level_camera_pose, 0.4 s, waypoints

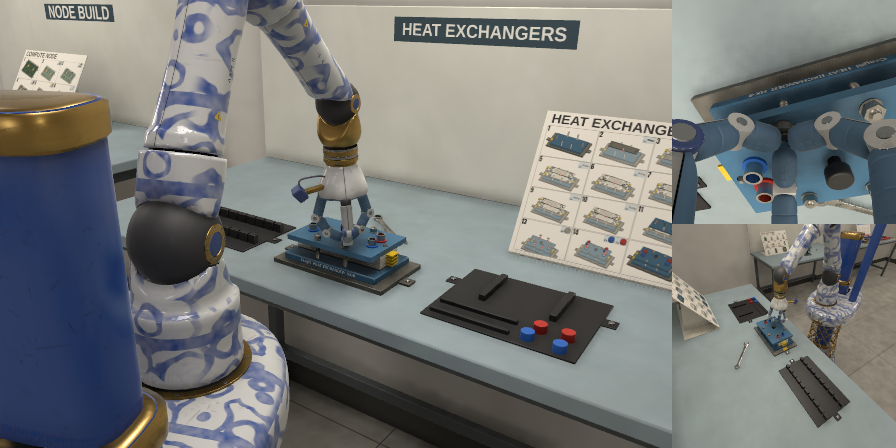R 15 422 1032, 5 100 4, -12 -4 99, 8, tips 0 -11 132, 10 6 132, -11 7 133. Base. Camera 496, 0 35 94, 100 1 0
R504606508505600504488496599008t500500500i500500500m500500500 B500500500

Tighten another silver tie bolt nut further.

R496601514504600506458496591015t500497500i503502500m499501500
